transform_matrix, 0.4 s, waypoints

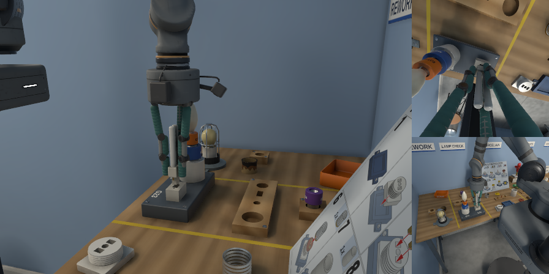R 454 144 92, -1 -1 -100, 86 -51 -1, 24. Camera 687 -436 326, -27 93 -26, 96 27 -2
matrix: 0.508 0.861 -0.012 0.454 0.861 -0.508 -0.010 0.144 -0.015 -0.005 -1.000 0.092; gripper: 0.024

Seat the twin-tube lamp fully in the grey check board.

matrix: 0.505 0.863 -0.012 0.455 0.863 -0.505 -0.001 0.144 -0.007 -0.010 -1.000 0.082; gripper: 0.018
